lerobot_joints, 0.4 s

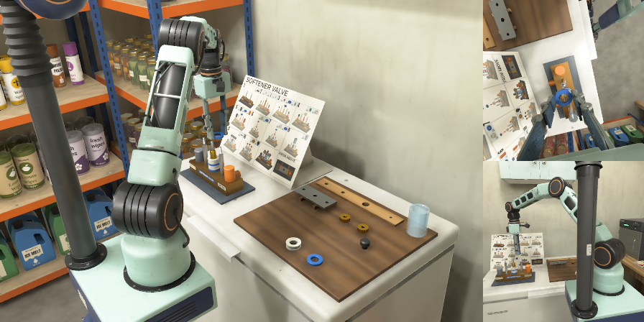R joints -36 39 15 71 -10 72 -39, 450 413 205, 0 -1 -100, -100 0 0, 38. Torso joints 379. Base. Camera -235 -722 784, 50 73 -46, 81 -59 -7
{"j1.pos": -36.0, "j2.pos": 38.8, "j3.pos": 14.5, "j4.pos": 70.7, "j5.pos": -9.7, "j6.pos": 72.1, "j7.pos": -39.4, "grip.pos": 28, "t1.pos": 379.4, "forward.pos": 0.0, "left.pos": 0.0, "turn_left.pos": 0.0}

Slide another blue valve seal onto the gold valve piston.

{"j1.pos": -39.0, "j2.pos": 43.2, "j3.pos": 14.6, "j4.pos": 65.9, "j5.pos": -10.4, "j6.pos": 72.3, "j7.pos": -36.9, "grip.pos": 0, "t1.pos": 379.4, "forward.pos": 0.0, "left.pos": 0.2, "turn_left.pos": 0.0}
